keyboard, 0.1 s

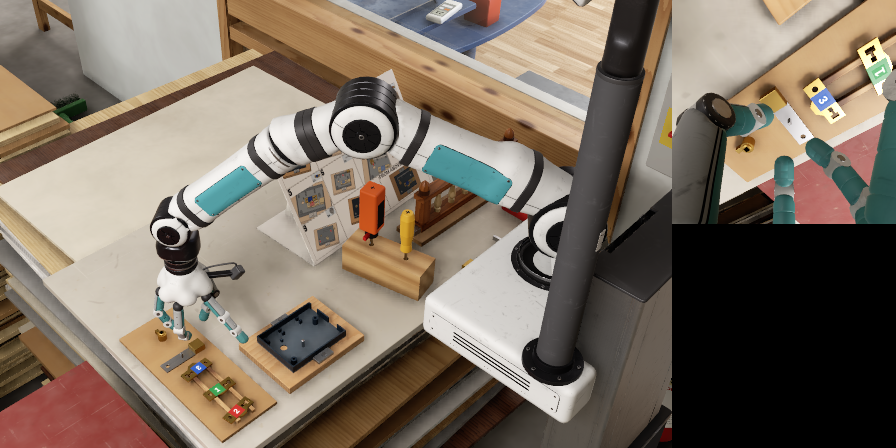R -280 1205 1145, 1 100 0, -72 0 -70, 39, tips 0 -27 147, 113 -37 129, 16 22 147, -16 22 147, -113 -37 129. Base. Camera 1303, 0 64 77, 100 0 0

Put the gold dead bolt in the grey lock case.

> f3 w1
